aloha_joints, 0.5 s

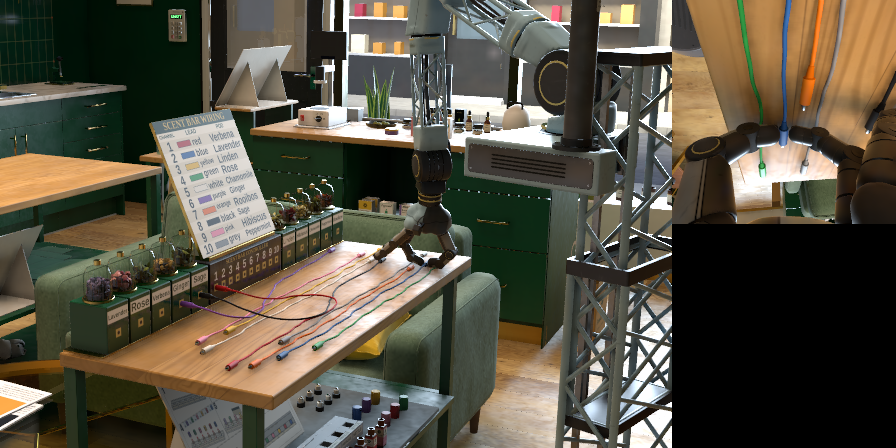R joints 11 58 -1 128 23 -17 -50, 531 -133 884, 14 -15 -98, 95 28 9, 10, tips 0 -17 156, 30 123 158, 0 16 160, -30 123 158. Torso joints 752. Base. Camera -1015 1937 1569, 65 -73 -22, -74 -67 2
[0.192, 1.019, -0.013, 2.227, 0.402, -0.292, -0.875, 0.06, 0.000, -0.017, 0.156, 0.030, 0.123, 0.158, 0.000, 0.016, 0.160, -0.030, 0.123, 0.158, 0.752, 0.000, 0.000, 0.000]

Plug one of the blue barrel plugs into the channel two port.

[0.171, 1.025, -0.026, 2.221, 0.414, -0.282, -0.877, 0.01, 0.000, -0.014, 0.158, 0.030, 0.125, 0.157, 0.000, 0.011, 0.160, -0.030, 0.125, 0.156, 0.752, 0.000, 0.000, 0.000]
